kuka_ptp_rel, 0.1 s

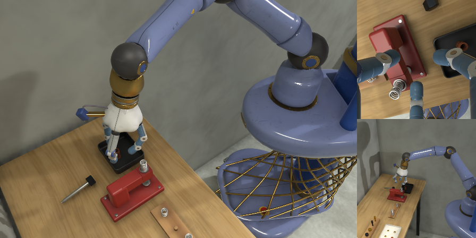R joints 13 49 59 77 134 -61 -20, 620 225 145, 22 14 -96, -35 -91 -22, 46, tips 0 -31 147, 27 15 147, -27 16 147. Torso joints 472. Camera 526 709 771, -8 -67 -74, -99 12 0

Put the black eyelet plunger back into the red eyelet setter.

PTP_REL {A1 1.25, A2 -0.10, A3 -1.80, A4 2.62, A5 -0.62, A6 6.76, A7 4.66}
GRIP(46.2)
SET_torso({t1 1.5})
